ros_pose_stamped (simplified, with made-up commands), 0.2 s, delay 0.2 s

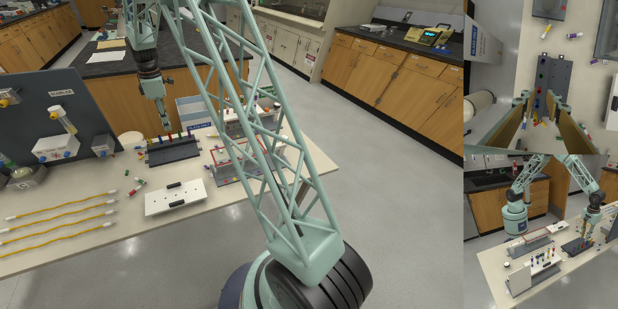R 856 91 156, -3 -1 -100, -98 18 2, 34. Base. Camera 51 170 682, 61 -35 -71, -50 -87 0
pose: {position: {x: 0.8563, y: 0.0906, z: 0.1563}, orientation: {x: 0.641, y: -0.767, z: -0.004, w: 0.014}}
gripper: {position: 0.0336}
base: {forward: 0.0000, left: 0.0000, turn_left: 0.000}

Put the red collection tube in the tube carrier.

pose: {position: {x: 0.8626, y: 0.0956, z: 0.1239}, orientation: {x: 0.641, y: -0.767, z: -0.001, w: 0.000}}
base: {forward: 0.0001, left: 0.0001, turn_left: 0.000}
